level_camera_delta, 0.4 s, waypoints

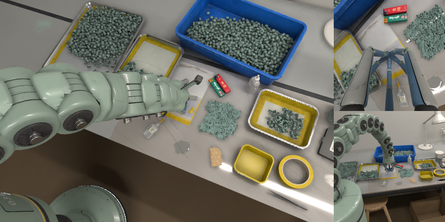R -2 764 361, 22 89 40, -42 46 -78, 4, tips 0 -8 192, 5 -2 191, 5 6 191, -5 7 192, -8 -3 192. Camera 808, -8 92 38, 100 8 0

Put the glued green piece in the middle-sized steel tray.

R499482499500500500496t500505498i495502498m496495498r505494497l508503496
